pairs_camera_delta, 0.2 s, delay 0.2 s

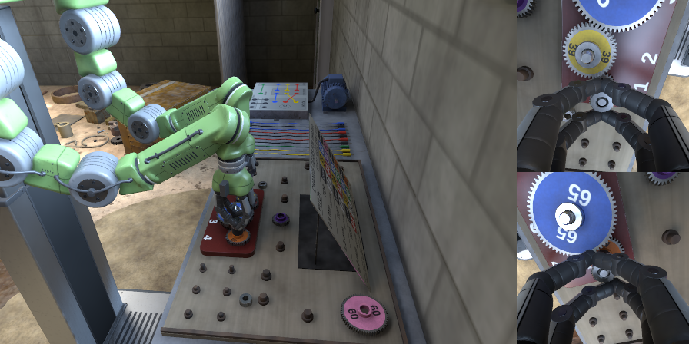R -55 116 880, 4 85 53, 93 17 -33, 0, tips 19 -13 148, 18 -3 141, -18 14 149, -18 5 141. L -52 19 1039, 4 85 53, -100 3 2, 0, tips 19 4 145, 18 -6 146, -18 -6 145, -18 4 145. Base. Camera 656, -4 -85 -53

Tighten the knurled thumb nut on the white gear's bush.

R: position x=+0 y=-15 z=-17 rotation rx=-0.3 ry=-1.1 rz=-0.9 grip=+27 thumb thumb_x=+0 thumb_y=-9 thumb_z=-1 index index_x=+0 index_y=+27 index_z=+5 middle middle_x=+0 middle_y=+7 middle_z=-2 ring ring_x=+0 ring_y=-26 ring_z=+5 | L: position x=+0 y=+0 z=+0 rotation rx=+1.4 ry=+32.3 rz=+20.2 thumb thumb_x=-1 thumb_y=-20 thumb_z=-12 index index_x=+0 index_y=+32 index_z=-21 middle middle_x=+0 middle_y=+30 middle_z=-19 ring ring_x=+0 ring_y=-30 ring_z=-20 | base forward=+0 left=+0 turn_left=+0.0
